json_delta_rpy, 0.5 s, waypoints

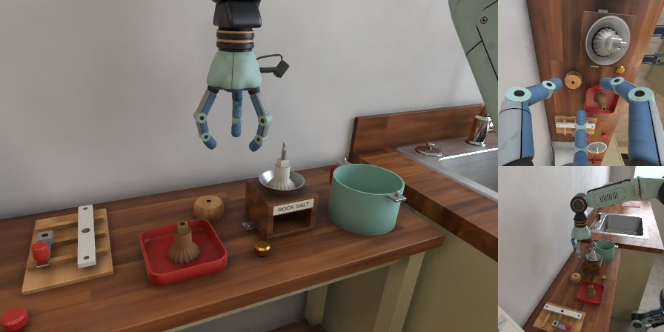R 515 18 162, -1 0 -100, -85 53 1, 66, tips 0 -41 146, 36 21 147, -36 20 146. Base. Camera -8 287 381, 79 -45 -42, -49 -87 3

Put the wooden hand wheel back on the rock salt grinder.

{"arm": {"position": {"x": 26.4, "y": 39.5, "z": -101.0}, "rotation": {"roll": 0.3, "pitch": -0.2, "yaw": -0.1}, "thumb": {"thumb_x": 0.0, "thumb_y": 0.0, "thumb_z": -0.2}, "index": {"index_x": 0.7, "index_y": 0.9, "index_z": -0.3}, "middle": {"middle_x": -0.3, "middle_y": 0.1, "middle_z": 0.1}}, "base": {"forward": -0.1, "left": 0.0, "turn_left": 0.0}}
